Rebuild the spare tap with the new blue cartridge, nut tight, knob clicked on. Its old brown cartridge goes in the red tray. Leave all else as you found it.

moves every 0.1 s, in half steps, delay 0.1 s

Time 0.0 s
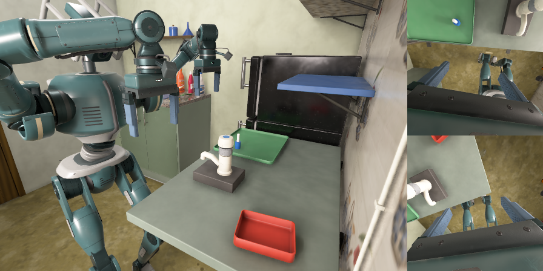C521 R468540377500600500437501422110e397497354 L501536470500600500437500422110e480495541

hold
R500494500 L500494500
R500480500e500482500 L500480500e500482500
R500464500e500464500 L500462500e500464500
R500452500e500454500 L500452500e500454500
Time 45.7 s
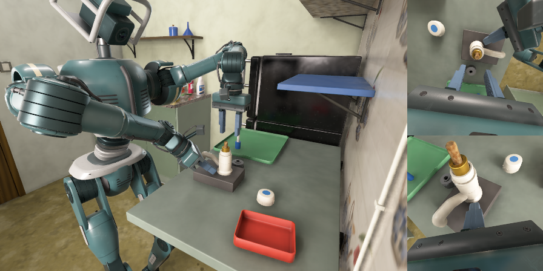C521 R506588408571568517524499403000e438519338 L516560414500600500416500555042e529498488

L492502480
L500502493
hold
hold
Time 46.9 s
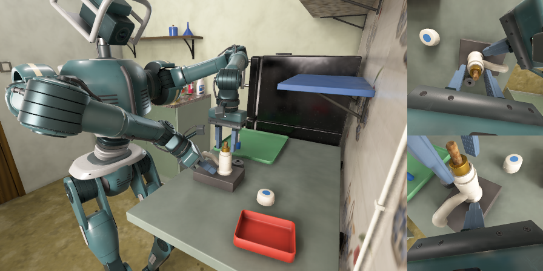C521 R506588409571568517524499403000e438519338 L515572411500600499416500555042e531502484

hold
L502502497500500500460
L502502497500500500460
L503502499500500500462
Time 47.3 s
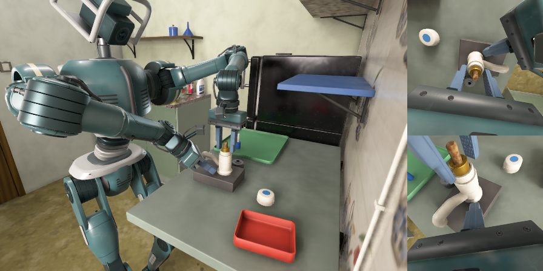C521 R506588409571568517524499403000e438519338 L515572411500600499416501555030e531502483

L503502499
hold
hold
hold
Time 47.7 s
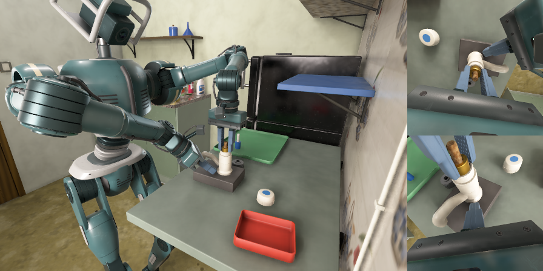C521 R506588409571568517524499403000e438519338 L515572411500600499416501555024e531502483

hold
L503486499
L503468499
L503456499
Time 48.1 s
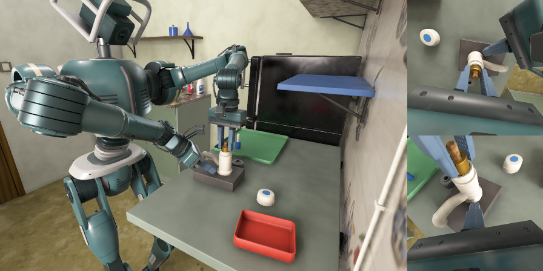C521 R506588409571568517524499403000e438519338 L515569411500600499416501555024e530501484

L504454505502500501500
L513456528
L522464558e491492564
L530482585e489508592
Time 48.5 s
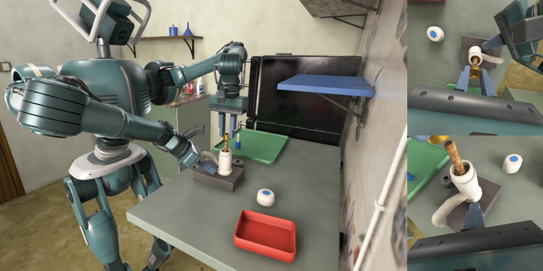C521 R506588408571568517524499403000e438519338 L517559417500600499416500555024e529499491

L534502600e488526605
L536516604
L536520604
L536524604
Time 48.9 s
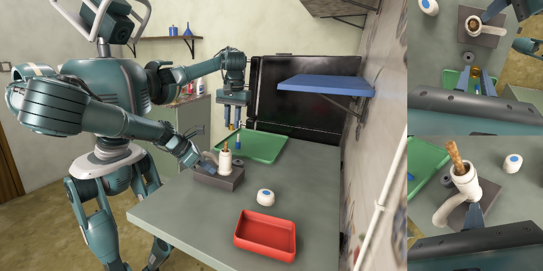C521 R506588409571568517524499403000e438518338 L524561438500600499416500555024e525506514

L536526604
L538528602
L538528602
L536532597
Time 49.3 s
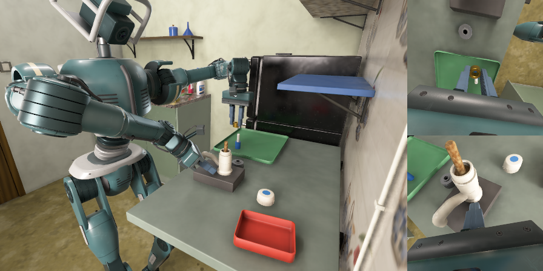C521 R506588409571568517524499403000e438518338 L531566460500600499416500555024e515520533

L533536587
L524540562
L515536534
L508522513
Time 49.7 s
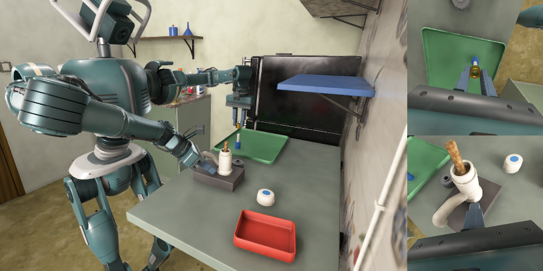C521 R506588409571568517524499403000e438518338 L535573474500600500416500555024e506529542

hold
hold
L502502497
hold
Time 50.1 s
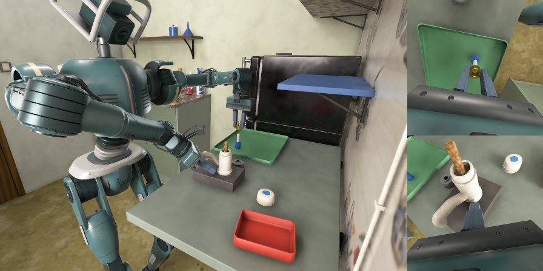C521 R506588408571568517524499403000e438518338 L535574474500600500416500555024e505529542

L503506499
L503514502
L505520503
L503522502
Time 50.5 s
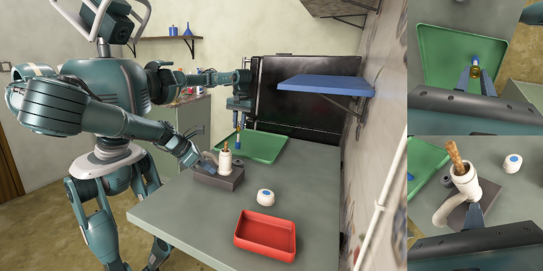C521 R506588409571568517524499403000e438518338 L536576475500600500416500555024e505530543

L503522499e495508504
L503522499e497510501
L504522498
L504524498
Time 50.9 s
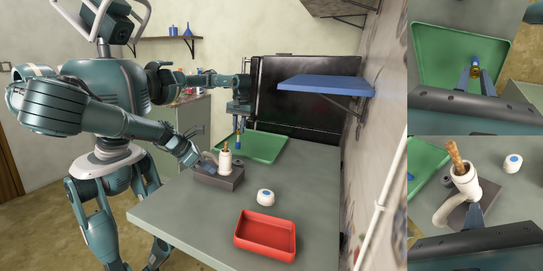C521 R506588409571568517524499403000e438518338 L536581475500600500416500555024e504531543

L503528499
L503532499
L503532499
L503532499
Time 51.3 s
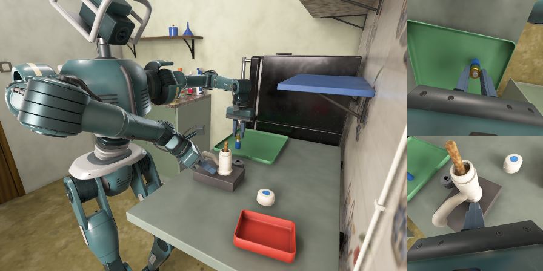C521 R506588409571568517524499403000e438518338 L536587475500600500416500555024e504531543

L501524498
hold
hold
L503508499
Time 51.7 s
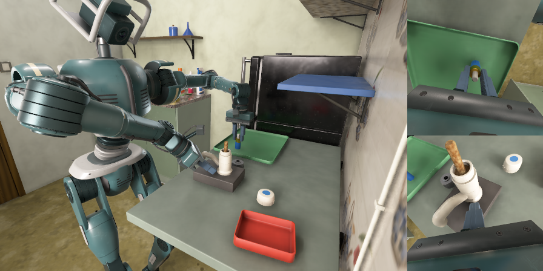C521 R506588409571568517524499403000e438519338 L536589475501600500416500555024e504531543

hold
L503506499499500502517
L503504499
hold
